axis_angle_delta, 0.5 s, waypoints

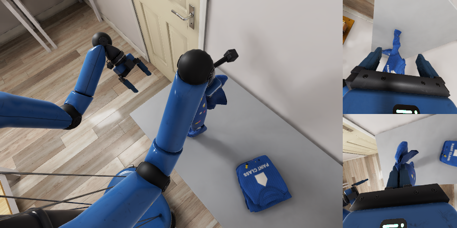R 628 -22 453, 41 19 -89, 4 -98 -19, 8. L 513 264 276, 22 -60 -77, 94 35 0, 94. Base. Camera 352 -263 985, 21 39 -90, 78 -62 -9

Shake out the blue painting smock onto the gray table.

right position: -2.2 2.0 1.6; rotation: 0.24 -0.69 0.68 6.7; gripper: 0.5
left position: 0.5 -0.9 -0.7; rotation: -0.85 -0.16 -0.50 9.5
base: 0.0 0.0 0.0
